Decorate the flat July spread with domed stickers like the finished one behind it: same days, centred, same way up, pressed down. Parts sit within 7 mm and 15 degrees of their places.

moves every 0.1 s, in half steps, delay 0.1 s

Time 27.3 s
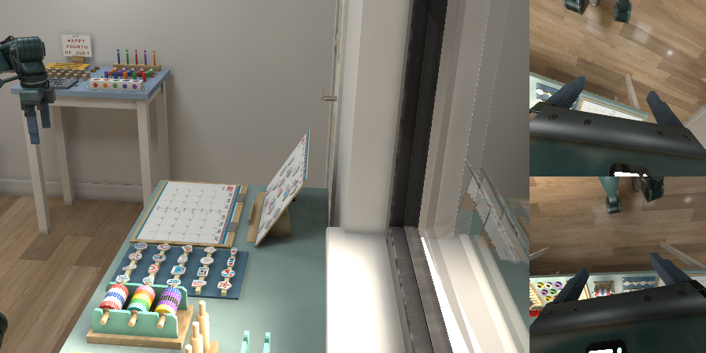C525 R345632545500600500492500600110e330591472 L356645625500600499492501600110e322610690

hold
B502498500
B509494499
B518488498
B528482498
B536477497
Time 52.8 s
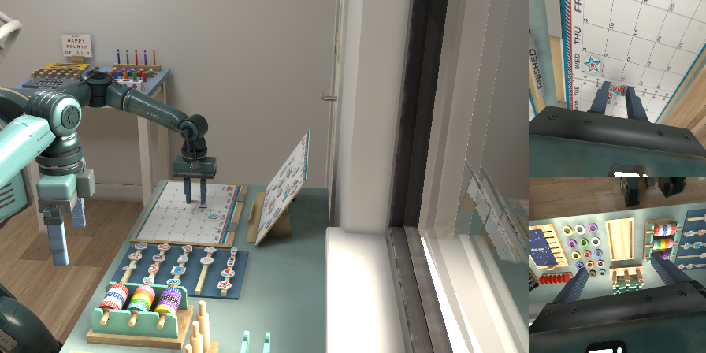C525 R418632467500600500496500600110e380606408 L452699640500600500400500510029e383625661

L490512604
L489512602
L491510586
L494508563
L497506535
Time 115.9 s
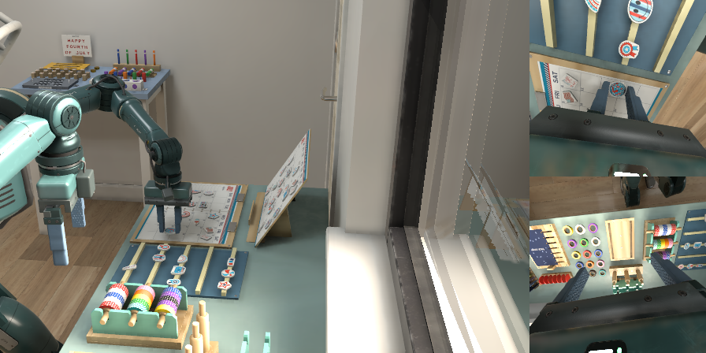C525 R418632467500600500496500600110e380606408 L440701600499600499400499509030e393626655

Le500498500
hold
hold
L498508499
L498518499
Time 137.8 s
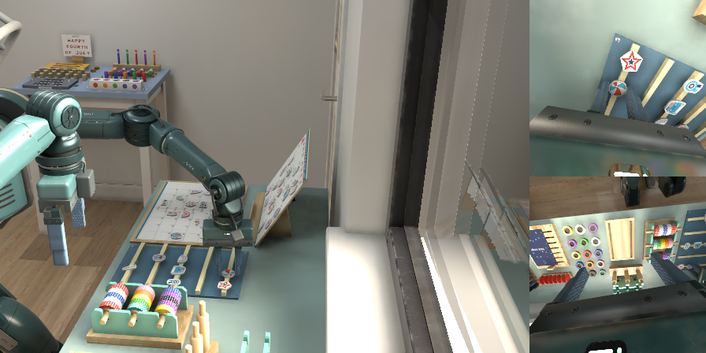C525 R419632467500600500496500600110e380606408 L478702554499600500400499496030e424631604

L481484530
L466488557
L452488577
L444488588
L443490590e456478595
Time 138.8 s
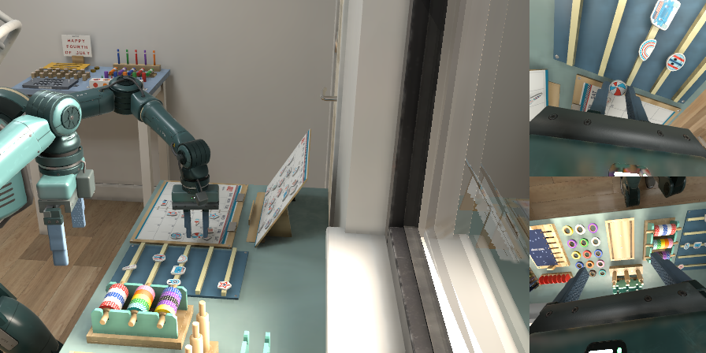C525 R418632467500600500496500600110e380606408 L456697589500600500400500497030e406623643

L445512591
L444514588499500502500
L443516590
L448518581
L459516564
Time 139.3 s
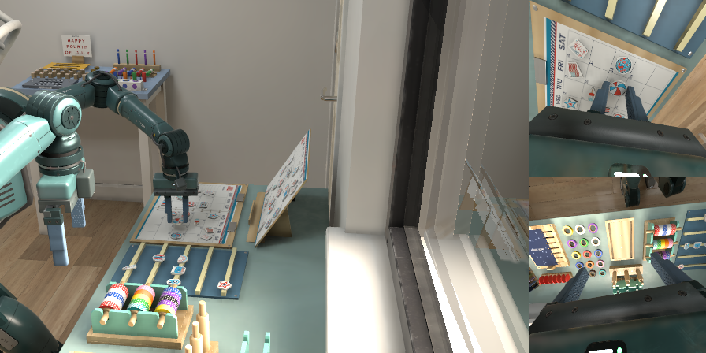C525 R418632467500600500496500600110e380606408 L441700614500600500400500497030e385625660

L475510541
L489504519
hold
hold
hold
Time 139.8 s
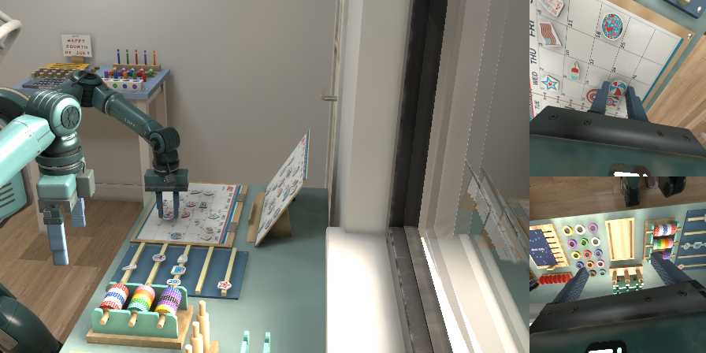C525 R418632467500600500496500600110e380606408 L435702623500600500400500497030e376626664

hold
L500510500
L501520503
L499520502
Re500502500 L500512500500500500510e503496499
L500504500500500500505
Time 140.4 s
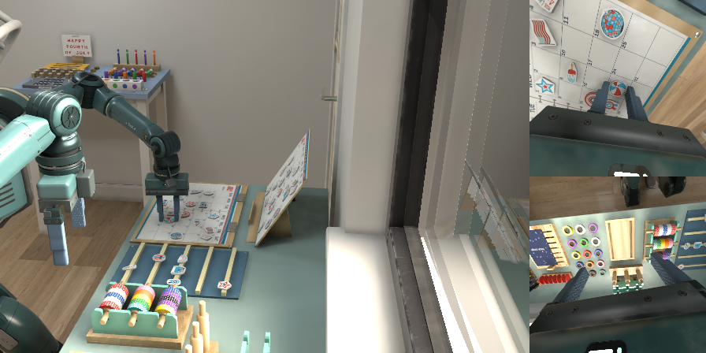C525 R418632467500600500496500600110e380606408 L435705624500600500400500496030e376627664

hold
hold
L500500500
L500492500
L500484500500500500477
L500486500
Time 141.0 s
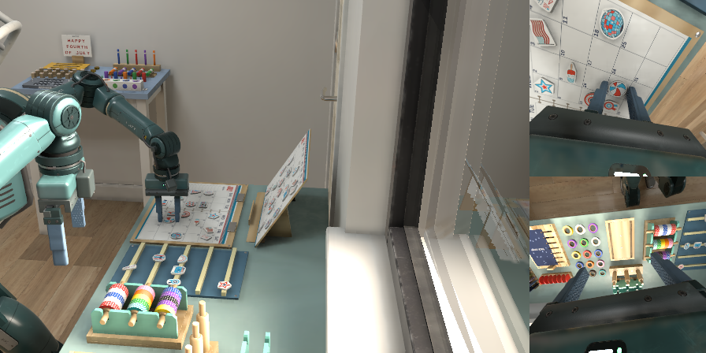C525 R418632467500600500496500600110e380606408 L435705624499600500400499496035e376626664

L500494500
hold
L500502500
L500508500
L500516500
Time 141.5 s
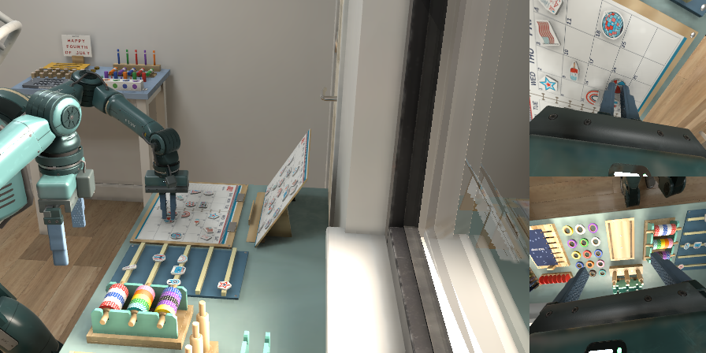C525 R418632467500600500496500600110e380606408 L435703624500600500400500497012e376626664

L500520500
L500520500
L500524500
L500520500
L500502500
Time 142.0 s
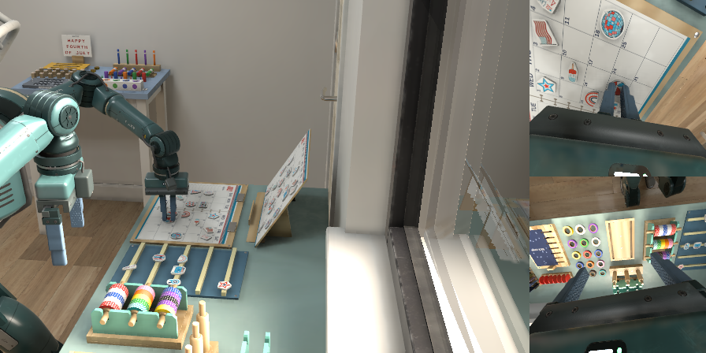C525 R418632467500600500496500600110e380606408 L435705624500600500400500496011e376626664

L502484497500500500530
L512476479
L522478457498502499500
L534484432500504500500
L543484414500504500500e580486455
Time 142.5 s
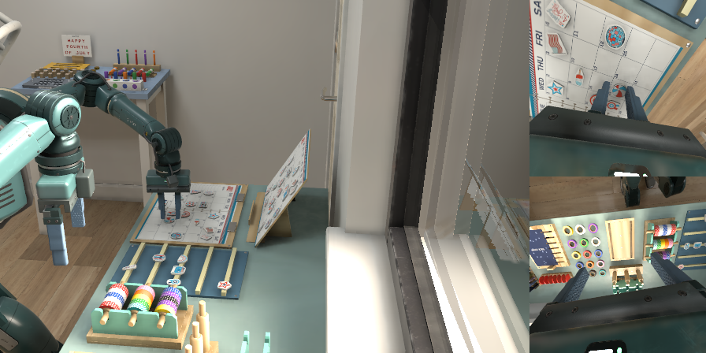C525 R418632467500600500496500600110e380606408 L437701619500600500400500497033e380626663

L548482406500504500500e586480445
L548484406500504500500e583484439
L548486406500504500500e574494438
L548488406500504500500
L548492406501504498500
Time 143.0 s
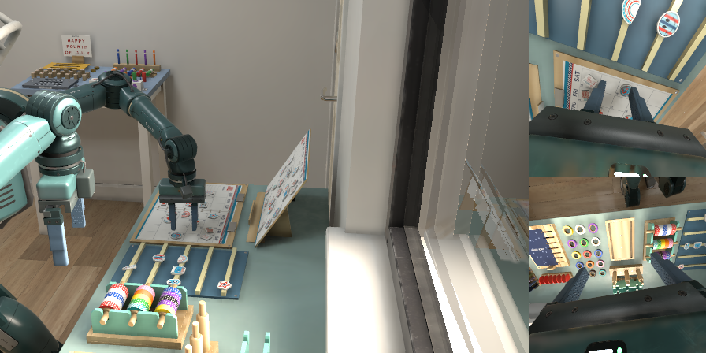C525 R419632467500600500496500600110e380606408 L450697595499600500400499501041e401622648

L547496407499504497500
L549500408498504499500
L549502408500504500500
L548504406500504500500
L548506406499506497500
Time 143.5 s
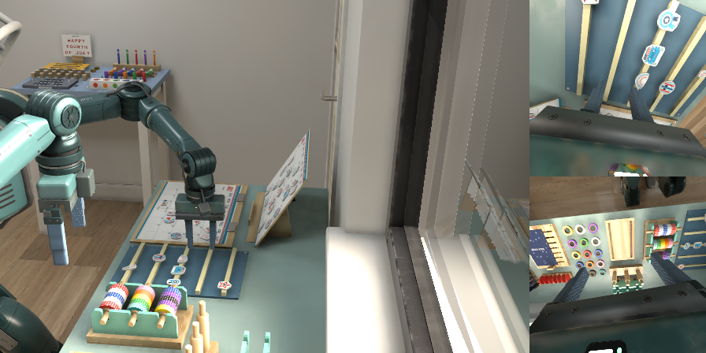C525 R418632467500600500496500600110e380606408 L463696570499600500400499504041e417624627

L550508407
L548510410501504498500
L540508424500504500500
L531506441498504499500
L517504470
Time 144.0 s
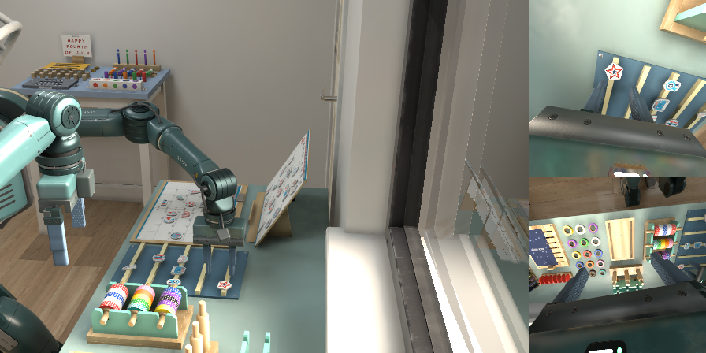C525 R419632467500600500496500600110e380606408 L475698546499600500400499508041e425629600

hold
L502500501501500498500
hold
L500502500
L500514500
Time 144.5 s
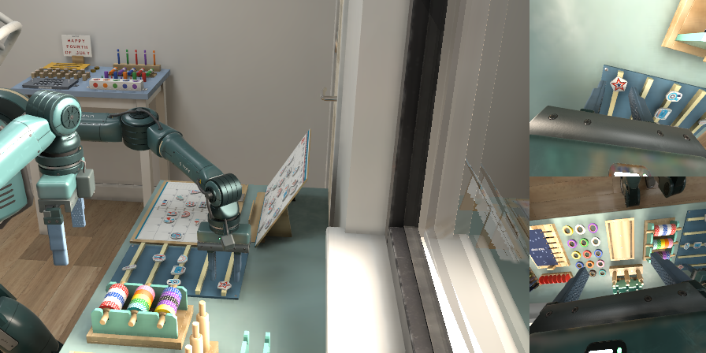C525 R418632467500600500496500600110e380606408 L477699542500600500400500509041e425630595

L500526500
L498522499
L500512500
hold
L500502500
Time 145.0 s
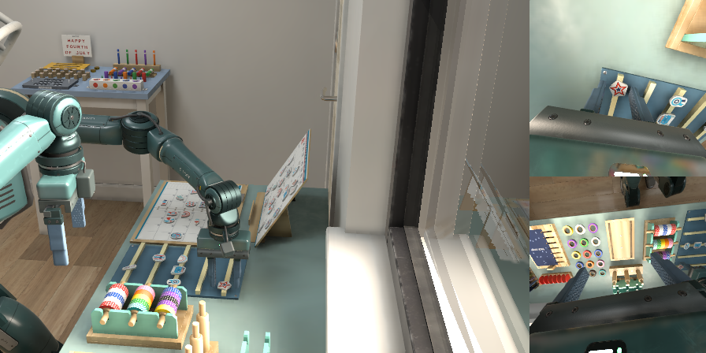C525 R418632467500600500496500600110e380606408 L477703542500600500400500509041e425632594

L500500500500500500485
hold
hold
hold
hold
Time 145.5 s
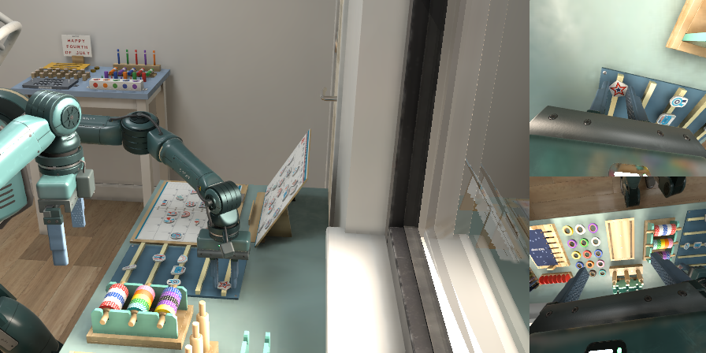C525 R418632467500600500496500600110e380606408 L476703542500600500400500509030e425632594

L500488500500500500496
L500478504
L491480525
Re500498500 L482490549e496480560
L471494580e490478588
L463492599e477478606
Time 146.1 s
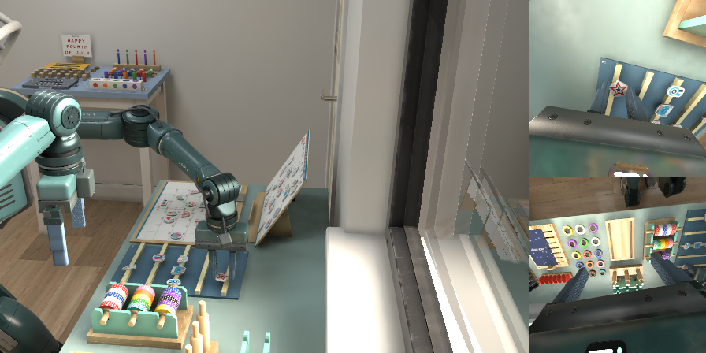C525 R418632467500600500496500600110e380606408 L475699547500600500400500509030e425629601

L458492607
L460492608
L459494610
L460494608
L460494608
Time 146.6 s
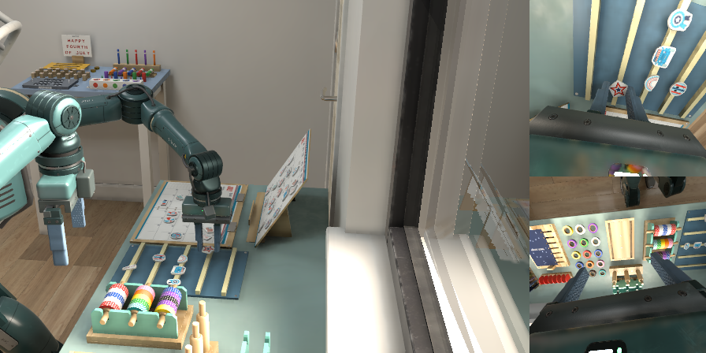C525 R418632467500600500496500600110e380606408 L465697575501600500400501509030e416624629

L460496608
L460500608
L461500606499500502500e431492567
L463502607e426498562
L461502606e426502555
